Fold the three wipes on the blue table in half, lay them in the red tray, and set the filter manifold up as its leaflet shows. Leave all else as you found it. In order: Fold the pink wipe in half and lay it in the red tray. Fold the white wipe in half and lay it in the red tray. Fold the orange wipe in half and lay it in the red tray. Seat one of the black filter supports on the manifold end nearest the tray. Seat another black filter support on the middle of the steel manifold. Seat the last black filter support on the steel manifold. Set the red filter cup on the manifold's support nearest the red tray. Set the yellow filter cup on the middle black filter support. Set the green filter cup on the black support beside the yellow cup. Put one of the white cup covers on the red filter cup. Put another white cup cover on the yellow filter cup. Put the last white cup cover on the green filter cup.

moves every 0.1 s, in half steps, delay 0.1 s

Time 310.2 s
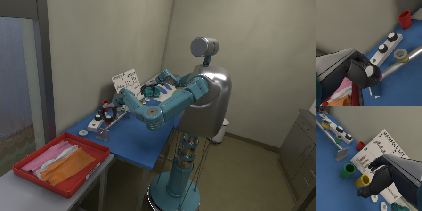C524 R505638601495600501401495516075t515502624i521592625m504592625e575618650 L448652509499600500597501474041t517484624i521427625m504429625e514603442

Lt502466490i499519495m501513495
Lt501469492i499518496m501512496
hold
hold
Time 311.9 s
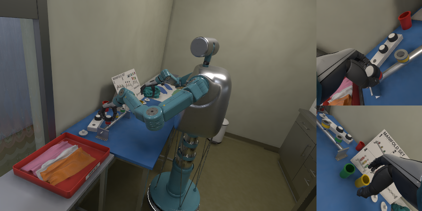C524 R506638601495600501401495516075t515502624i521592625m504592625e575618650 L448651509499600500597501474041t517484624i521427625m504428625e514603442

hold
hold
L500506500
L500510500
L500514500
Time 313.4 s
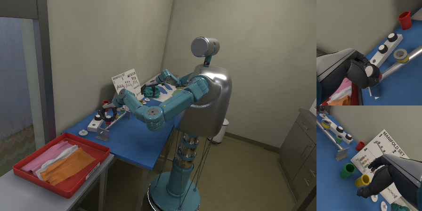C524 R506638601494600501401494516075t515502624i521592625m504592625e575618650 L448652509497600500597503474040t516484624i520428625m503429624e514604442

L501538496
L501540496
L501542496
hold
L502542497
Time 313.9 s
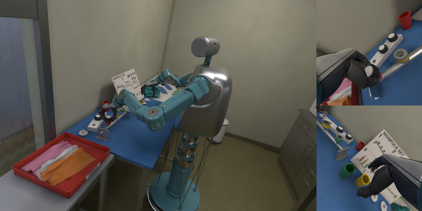C524 R506638601494600501401494516075t515502624i521592625m504592625e575618650 L447653509496600500597504474040t516484624i520428625m503430624e514604442

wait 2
L502544497
L502546497
L502548497
L502550497
L502552497
L501552496
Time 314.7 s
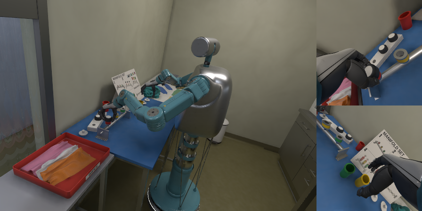C524 R506638601495600501401495516075t515502624i521592625m504592625e575618650 L448657510498600500596502474024t518473623i519435623m503434623e514606443

Lt504452473i500534484m501521492
L497516490t504450472i500532485m501519493
hold
hold
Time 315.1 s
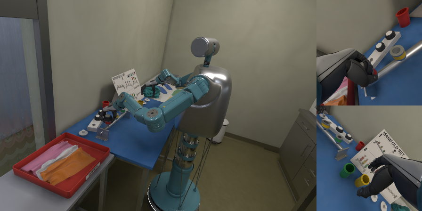C524 R506638601495600501401495516075t515502624i521592625m504592625e575618650 L448658510498600501596502473022t518474623i522439623m503436624e515606443

hold
Li497527486m502520491
hold
L497514488
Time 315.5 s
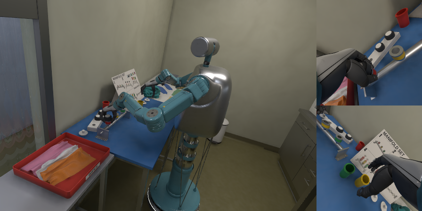C524 R506638601495600501401495516075t515502624i521592625m504592625e575618650 L448658511498600501596502473021t517474623i522440623m504435624e515606443

L497508488
L497504490
L497498488
L495490477t498470481i499525486m499524490
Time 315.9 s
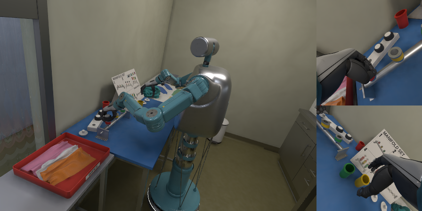C524 R505639602495600501401495516075t515502624i521592625m504592625e575618650 L449658512498600501596502473000t525453616i521446621m506435624e514607444

L493490478t498472482
hold
Lt498470480i499527485m494524490
Lt498469479i499527484
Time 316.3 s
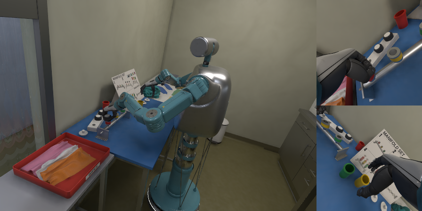C524 R505638601495600501401495516075t515502624i521592625m504592625e575618650 L449658512497600501596504472000t525454617i521447622m511437625e515607443

Lt498476486i499521489m495520492
Lt499492496i500507496m502508496
Lt499502500i501499500m505500499
Lt499502500i500498500m504500499
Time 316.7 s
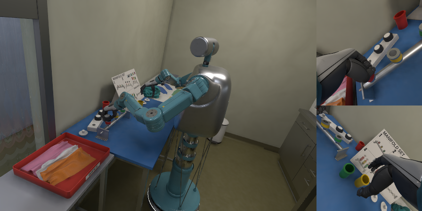C524 R505638601495600501401495516075t515502624i521592625m504592625e575618650 L449657512497600501596503473000t527453617i521446623m508435627e514607443

Lt498503500i500498499m502500498
Lt498503500i499498499m501500498
Lt494511503i499494500m500496498
Lt489523506i499484502m498489499
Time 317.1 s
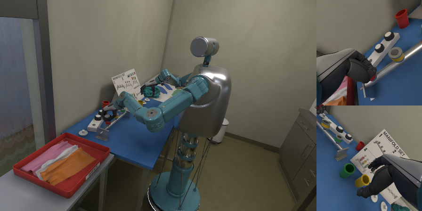C524 R505638601495600501401495516075t515502624i521592625m504592625e575618650 L448657511498600500596502473008t528459618i521440623m511432625e514606443

Lt485534506i499476502m496485500
Lt482540502i500473501m498484500
Lt487535497m496486500
L500500500t498512500i501491500m498491500
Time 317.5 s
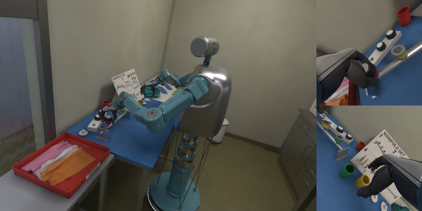C524 R505638601495600501401495516075t515502624i521592625m504592625e575618650 L448657509498600500597502474066t512496624i521415625m507415625e515606443

Lt504497501m497496500
Lt505491502
Lt503494501
hold
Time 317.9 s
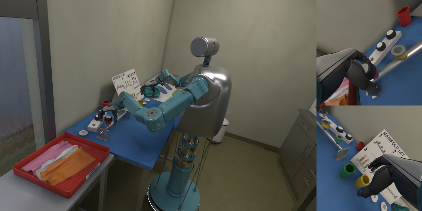C524 R505638601495600501401495516075t515502624i521592625m504592625e575618650 L448657509498600500597501474074t514499624i521409625m504409625e514606443

hold
L498500499
hold
L500498497
hold
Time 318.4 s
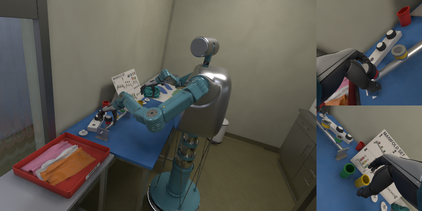C524 R505638601495600501401495516075t515502624i521592625m504592625e575618650 L448657509498600500597501474073t515497625i521409625m504409625e515606443

hold
hold
L500498500
hold
hold
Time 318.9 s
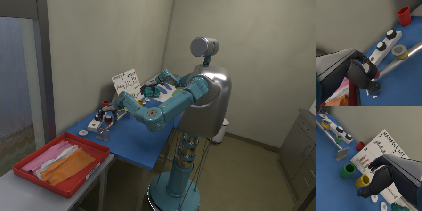C524 R506638601495600501401495516075t515502624i521592625m504592625e575618650 L448657509498600500597501474073t515497625i521409625m504409625e515605442

hold
hold
L500498500
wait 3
L500496500
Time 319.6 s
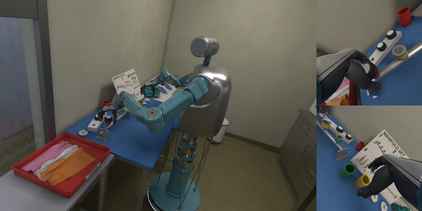C524 R506638601495600501401495516075t515502624i521592625m504592625e575618650 L448656509498600500597501474073t515497625i521409625m504409625e515605442

L500494500
L500490500e496490499
L500486500
L500486500
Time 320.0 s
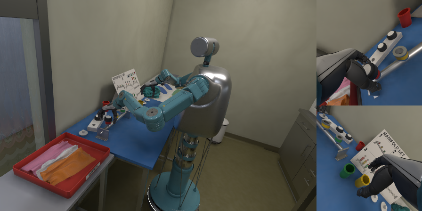C524 R505638601495600501401495516075t515502624i521592625m504592625e575618650 L448654509498600500597501474073t515497625i521409625m504409625e514604442

L500488500
L500488500
L500490500
hold
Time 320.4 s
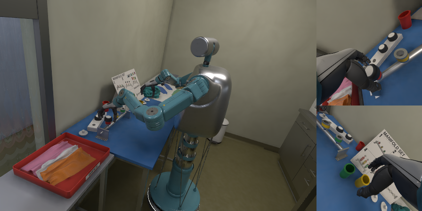C524 R506638601495600501401495516075t515502624i521592625m504592625e575618650 L448652509498600500597502474073t515497625i521409625m504409625e514603442

hold
L500500500
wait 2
L500492500
L500484500
L500476500
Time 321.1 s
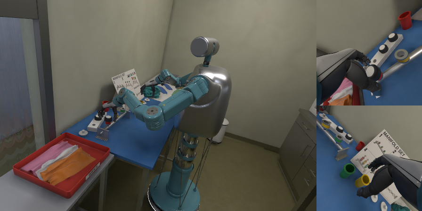C524 R505638601495600501401495516075t515502624i521592625m504592625e575618650 L448650509498600500597501474073t515497625i521409625m504409625e514602442

L500472500
L499470502
L499470502
L500476500
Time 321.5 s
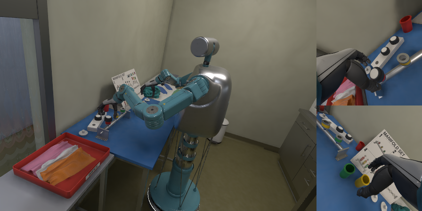C524 R506638601495600501401495516075t515502624i521592625m504592625e575618650 L448644509498600500597501474073t515497625i521409625m504409625e513601441

L500480500
L500488500
hold
hold
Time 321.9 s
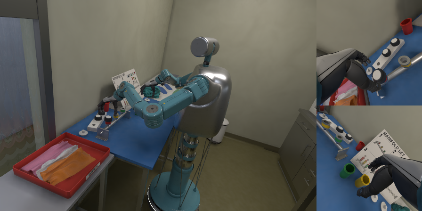C524 R505638601495600501401495516075t515502624i521592625m504592625e575618650 L448641509498600500597501474073t515497625i521409625m504409625e512600441

Lt501500500i500499500
Lt517493501i500491498m500496500
Lt545467494i502473492m500485500
Lt556441478i503463485m500460494
Lt538423460i504464480m500451484
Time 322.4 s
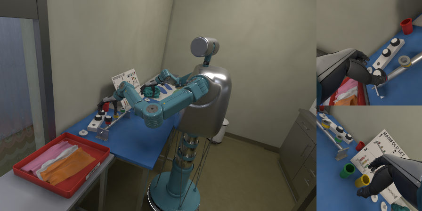C524 R506638601495600501401495516075t515502624i521592625m504592625e575618650 L448641509498600500597501474067t557471620i523385619m504392626e512600441

Lt500427455i504474481m500461482
Lt484453469i502485486m500479486
Lt485479487i501495495
Lt492496500i497510510m500503503
